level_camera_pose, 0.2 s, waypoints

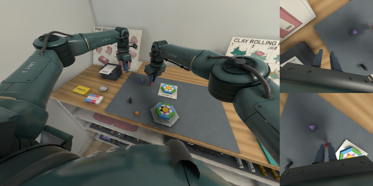R 79 362 472, -6 99 12, 89 0 45, 13. L -93 332 555, 0 100 0, 46 0 -89, 24. Base. Camera 418, 0 70 71, 100 0 0
R520590368494599512589500545013 L477583389500600500546500411024 B500500500

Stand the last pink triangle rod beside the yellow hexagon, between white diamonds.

R521580362493599511584500554011 L477583389500600500547500412024
